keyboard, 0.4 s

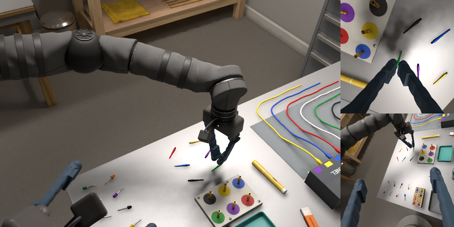R -87 423 243, 29 57 77, 79 31 -53, 124. L 138 749 574, 3 100 -8, -71 7 70, 3. Camera 798, 0 71 71, 100 0 0

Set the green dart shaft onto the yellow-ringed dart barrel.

L> f10 i3 e4 j1 z6
